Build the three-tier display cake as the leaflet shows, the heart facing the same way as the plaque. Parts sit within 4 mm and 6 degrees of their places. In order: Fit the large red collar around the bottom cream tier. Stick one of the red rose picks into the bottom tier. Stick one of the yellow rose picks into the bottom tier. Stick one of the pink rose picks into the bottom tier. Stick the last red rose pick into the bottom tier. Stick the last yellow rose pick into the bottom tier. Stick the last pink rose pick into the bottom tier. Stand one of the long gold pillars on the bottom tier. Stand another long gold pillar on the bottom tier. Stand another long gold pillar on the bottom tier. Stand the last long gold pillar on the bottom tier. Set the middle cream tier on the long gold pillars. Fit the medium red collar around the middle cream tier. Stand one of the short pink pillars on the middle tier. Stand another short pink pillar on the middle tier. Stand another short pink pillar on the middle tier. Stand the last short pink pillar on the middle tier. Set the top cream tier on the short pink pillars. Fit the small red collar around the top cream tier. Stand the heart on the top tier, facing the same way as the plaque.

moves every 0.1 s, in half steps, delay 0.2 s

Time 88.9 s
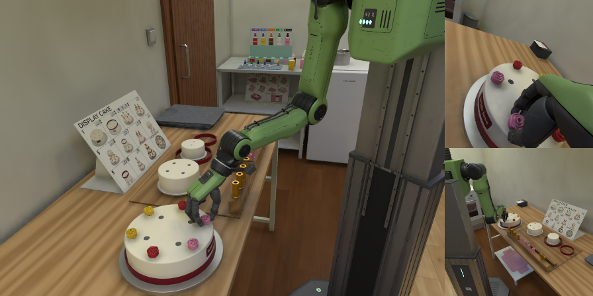C527 R481646437498600496412496454023t514525624i524563626m507563626r490543556e561587495

R500474500t501493500i500510500m500509500r500498504
R501454504t501497500i500508499r500499505
R510438522500504500500r500499506
R522434543500508500500t500501500r500499506
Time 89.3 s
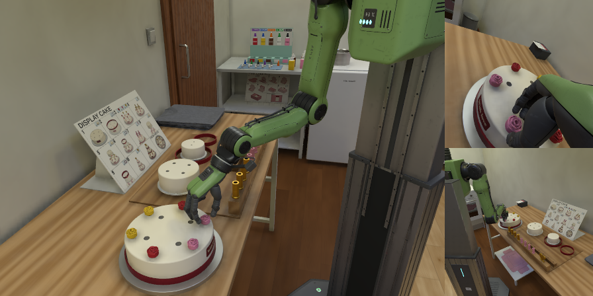C527 R481642437497600496411496454035t515520624i523570626m507570626r490542558e561587495

R534450564500512498500t500501500
R543470580502512498500r500499503
R549484585502512498500
R551490585503510496500r500500501
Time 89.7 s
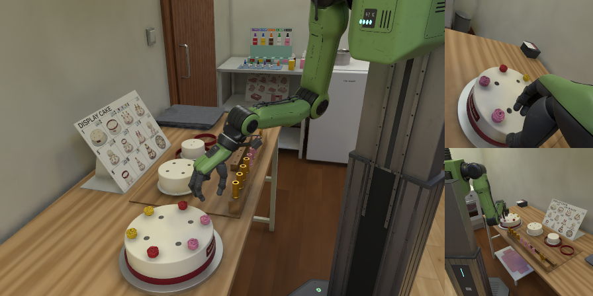C527 R487630447497600497409496460038t515520624i523573625m507573626r490541565e565586505

R553494584505508497500
R551500581
R545516572502500498500
R535534560502498498500
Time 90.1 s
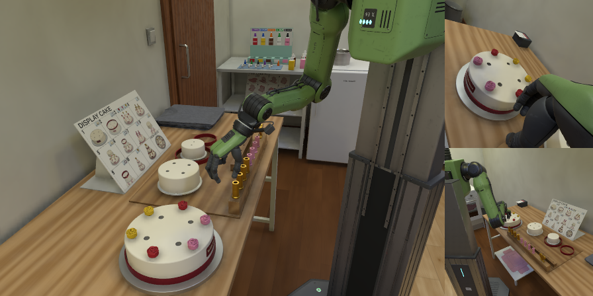C527 R498628466499600499406499466038t515520624i523573625m507573626r490540566e572579525

R521542539502498498500
R509540518500498498500
R503526505
hold
